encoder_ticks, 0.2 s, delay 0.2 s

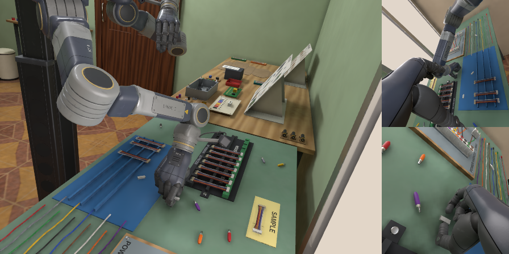R joints 48 68 -110 85 49 -102 149, 434 -337 -4, 0 -2 -100, -22 -97 1, 9, tips 17 30 106, 18 65 108, 7 44 69, -10 42 60, -22 40 54. L joints 41 69 -48 131 95 -83 5, 288 22 318, 5 -25 -97, -18 95 -26, 96, tips 15 12 123, 21 -106 124, 4 -106 125, -13 -107 122, -28 -104 102. Torso joints 582. Base. Camera 489 -893 490, -6 90 -44, 98 13 12
2599,2826,801,3019,2602,882,3743,9,17,30,106,18,65,108,7,44,69,-10,42,60,-22,40,54,2515,2829,1501,3544,3133,1101,2109,96,15,12,123,21,-106,124,4,-106,125,-13,-107,122,-28,-104,102,582,0,0,2048

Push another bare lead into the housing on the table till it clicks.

2607,2844,821,3046,2614,856,3738,9,17,30,106,18,64,108,7,44,73,-10,40,65,-22,39,60,2515,2829,1501,3544,3133,1101,2109,96,15,12,123,21,-106,124,4,-106,125,-13,-107,122,-28,-104,102,582,0,0,2048
